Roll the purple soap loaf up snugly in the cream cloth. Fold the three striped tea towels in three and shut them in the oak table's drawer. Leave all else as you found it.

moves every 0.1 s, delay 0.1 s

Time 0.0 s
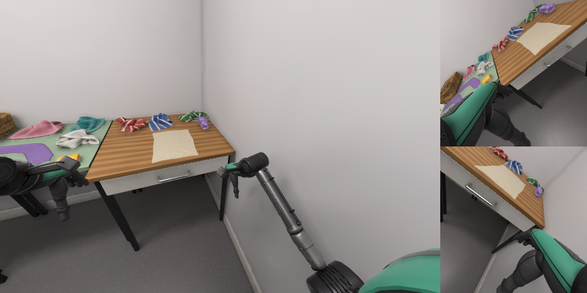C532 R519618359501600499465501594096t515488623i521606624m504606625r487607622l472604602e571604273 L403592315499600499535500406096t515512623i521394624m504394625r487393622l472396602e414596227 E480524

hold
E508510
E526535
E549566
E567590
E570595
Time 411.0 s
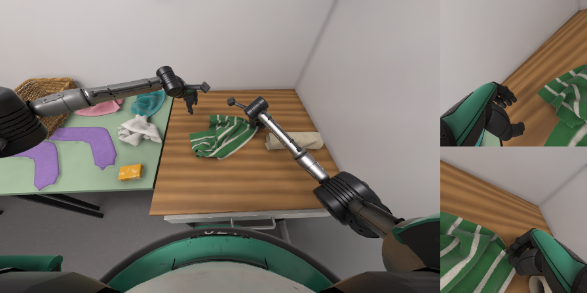C555 R541630369500600500548500588000t516546622i523557626m503555624r487551622l472553609e575588275 L470610377500600505490505401046t515484624i521423626m504423625r488422621l473421609e409544290 E500552

R508500508500485501500 L513508505499499500500
R509499508500486501500 L512507504
R509499508500485500500 L512507504500498500500
R509500508501485500500 L512507504500498500500
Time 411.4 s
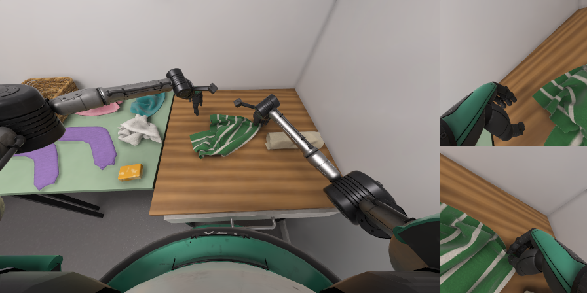C555 R545630372500600500528500596000t516546622i523557626m503555624r487551622l472553609e580586275 L476613379501600504492504400046t515484624i521423626m504423625r488422621l473421609e414545293 E500552

R509500508501486500500 L512508504499498500500
R509500508500486500500 L512508504
R509499509500485500500 L513508504499499500500
R508500508500486500500 L512507504499499500500
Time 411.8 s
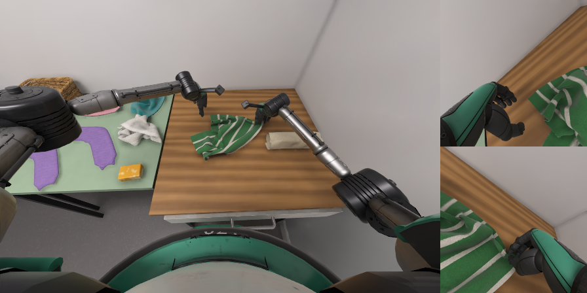C555 R548630376500600500507500600000t516546622i523557626m503555624r487551622l472553609e585584275 L480616381500600503494503400046t515484624i521423626m504423625r488422621l473421609e420547295 E500552

R507500506501489500500 L510506503
R505500504500492500500 L507504502500499500500
hold
hold
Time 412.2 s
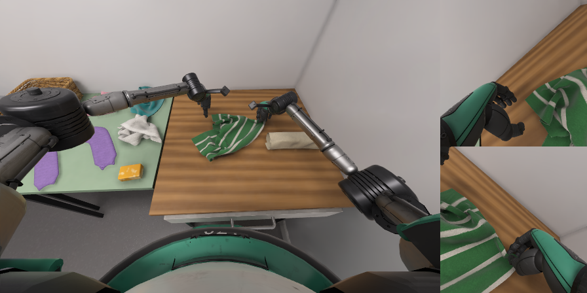C555 R551630378500600500492500600000t516546622i523556626m503555624r487551622l472553609e587581276 L484618382500600502496502400046t515484624i521423626m504423625r488422621l473421609e425548297 E500552

R500500500
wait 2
L503502501500499500500t500496500i500504500m500504500r500504500l500504500
L506505503499498500500t500491499i500505499m500503499
L510508505499497500500t500498500i500503500m500502500r500502500l500502500
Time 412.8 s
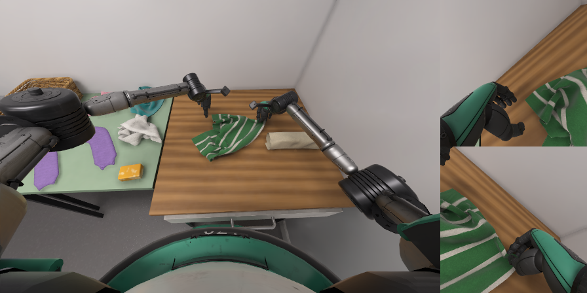C555 R551630378500600500492500600000t516546622i523556626m503555624r487551622l472553609e587581276 L484619382500600502496502400045t515483624i521423626m504424625r488423621l473421609e426549297 E500552

L512510507499496500500t500493499i500505499m500502499r500501500l500501500
L514511507500495500500t500502500i501500500m500501500
L514511507500495500500i500499500
L513512506500495501500
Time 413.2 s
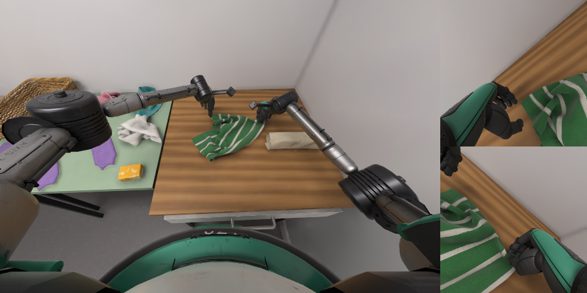C555 R551630378500600500492500600000t516546622i523556626m503555624r487551622l472553609e587581276 L489623384500600500502500400034t515477624i521429625m504427625r488426622l473424609e434551299 E500552

L511514506499495500500
L509516504500496500500
L507517502500497500500
L505514501
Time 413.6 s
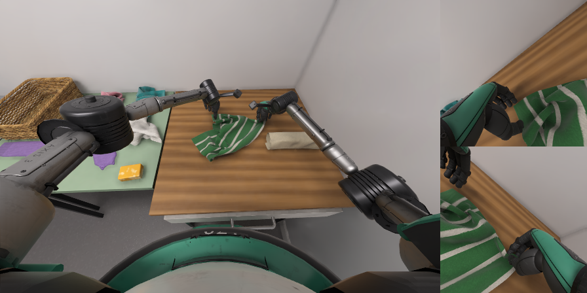C555 R551630378500600500492500600000t516546622i523556626m503555624r487551622l472553609e587581276 L493628387500600500508500400038t515480624i521427625m504427625r488426622l473424609e444554299 E500552

L503510500
L501506499
L500502500e501497500
hold
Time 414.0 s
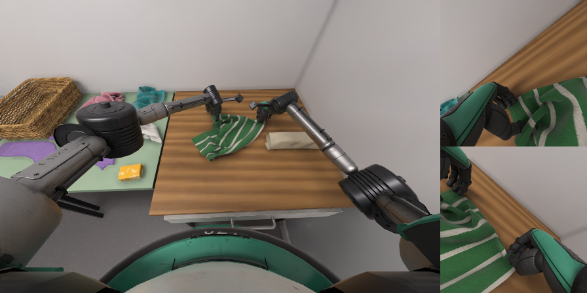C555 R551630378500600500492500600000t516546622i523556626m503555624r487551622l472553609e587581276 L495633387500600500510500400038t515480624i521427625m504427625r488426622l473424609e448557298 E500552

hold
hold
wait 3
L500501500
L500502500
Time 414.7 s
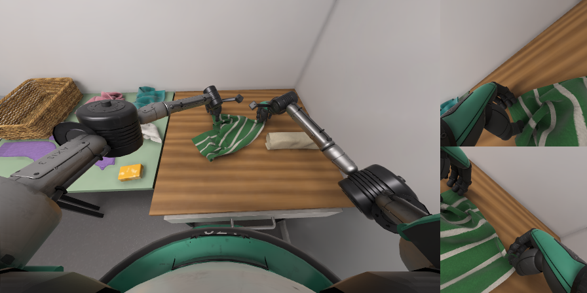C555 R551630378500600500492500600000t516546622i523556626m503555624r487551622l472553609e587581276 L495633387500600500510500400038t515480624i521427625m504427625r488426622l473424609e448556298 E500552

L500502500
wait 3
L500500500
L500501500
hold
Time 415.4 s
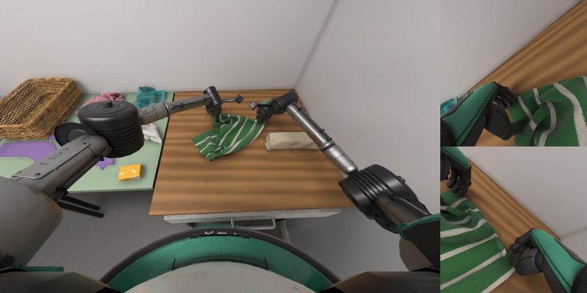C555 R551630378500600500492500600000t516546622i523556626m503555624r487551622l472553609e587581276 L495634387500600500510500400038t515480624i521427625m504427625r488426622l473424609e449556298 E500552

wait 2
Lt500497500i500504500m500503500r500504500l500504500
Lt500492500i500509500m500509500r500509500l500509500
Lt500489500i500511500m500511500r500511500l500511500
Lt500500501i500501500m500499500r500505500l500505500
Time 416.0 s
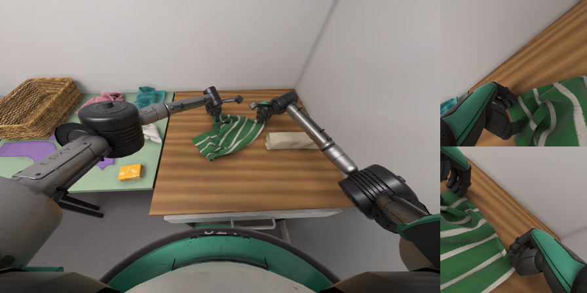C555 R551630378500600500492500600000t516546622i523556626m503555624r487551622l472553609e587581276 L495634387500600500510500400032t515477624i521430625m504430625r488430622l473428609e449556298 E500552

Lt500496499i500503499m500500499r500505500l500504500
Lt501491498i500505499m500502500r500505500l500504500
Lm500505500
hold
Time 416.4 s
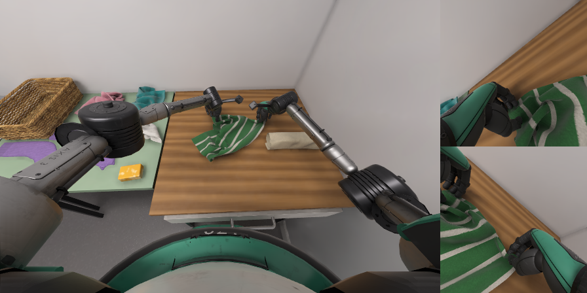C555 R551630378500600500492500600000t516546622i523556626m503555624r487551622l472553609e587581276 L495634387500600500510500400020t515470623i521436625m504434625r488438622l472436609e449556298 E500552

Lt500496499i500503499m500502499r500502500l500502500
Li500503499m500502499l500502500
Lt500498500m500502500r500502500l500502500
Lt500497500i500502500
L500500500t501489496i500506498m500504499l500501500
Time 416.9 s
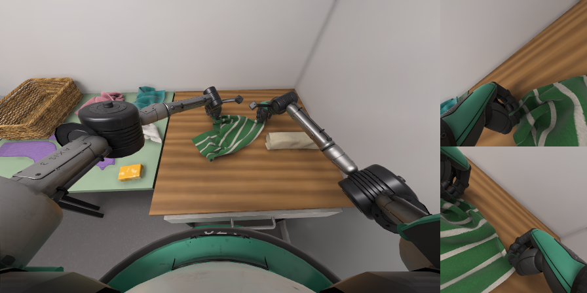C555 R551630378500600500492500600000t516546622i523556626m503555624r487551622l472553609e587581276 L495634387500600500510500400006t516462622i521442624m504439624r488442622l472440609e449556298 E500552

Lt502481492i500510497m500507498r500502500l500502500
L500501500t502482492i499511496
Lr500502500l500502500
Lt501483492i499512496m500504499r500502500l500502500
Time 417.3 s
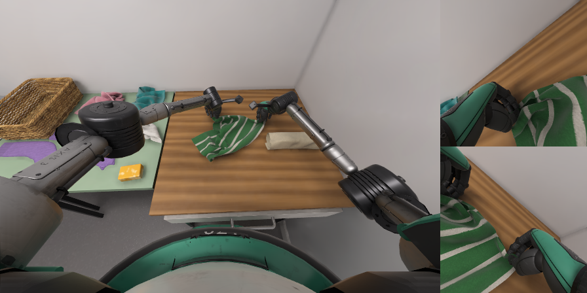C555 R551630378500600500492500600000t516546622i523556626m503555624r487551622l472553609e587581276 L495634387500600500510500400000t517458621i521443624m504443623r488444622l472442609e449556298 E500552

Lt502482492m500505499l500502500
Li500513496r500502500
Lt502481491i500514495m500505498r500502500l500502500
Lt502480491r500502500
Lm501505498l500502500
Lr500501500
Li498515494
Lm500506498r500501500
